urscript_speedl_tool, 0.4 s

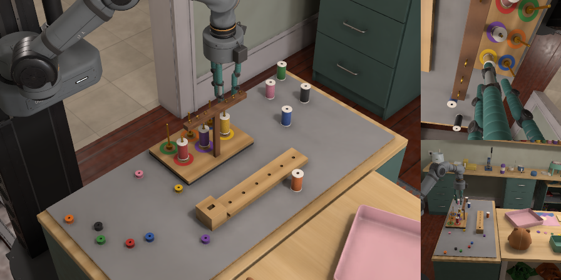R 17 971 1246, 1 100 1, -98 1 -21, 38. Camera 1136, -1 67 74, 100 2 0

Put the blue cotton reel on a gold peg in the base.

speedl(in_tool([-0.006, -0.065, -0.129, -0.01, 0.17, -0.29]), a=5)
rq_move(164)
